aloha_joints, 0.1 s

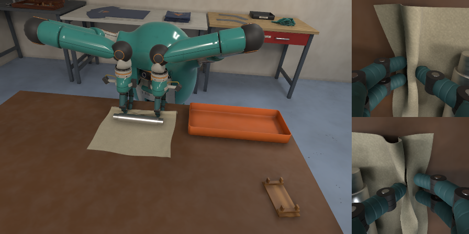R joints 135 60 -86 124 -71 81 92, 382 -71 17, -3 -1 -100, -100 0 3, 9, tips 0 -14 145, 12 12 147, -12 13 146. L joints 143 58 -96 124 -68 73 90, 383 61 17, -3 -1 -100, 100 0 -3, 9, tips 0 14 145, 12 -13 146, -12 -12 146. Torso joints 336. Base. Camera 1175 189 533, -83 -6 -56, -11 99 5
[2.500, 1.018, -1.668, 2.159, -1.186, 1.279, 1.565, 0.07, 0.000, 0.014, 0.145, 0.012, -0.013, 0.146, -0.012, -0.012, 0.146, 2.360, 1.040, -1.504, 2.172, -1.239, 1.407, 1.601, 0.07, 0.000, -0.014, 0.145, 0.012, 0.012, 0.147, -0.012, 0.013, 0.146, 0.336, 0.000, 0.000, 0.000]

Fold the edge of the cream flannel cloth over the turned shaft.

[2.490, 1.013, -1.673, 2.145, -1.187, 1.280, 1.554, 0.02, 0.000, 0.011, 0.146, 0.012, -0.009, 0.146, -0.012, -0.007, 0.146, 2.354, 1.036, -1.508, 2.161, -1.241, 1.407, 1.590, 0.01, 0.000, -0.010, 0.146, 0.012, 0.007, 0.147, -0.012, 0.008, 0.147, 0.336, 0.000, 0.000, 0.000]
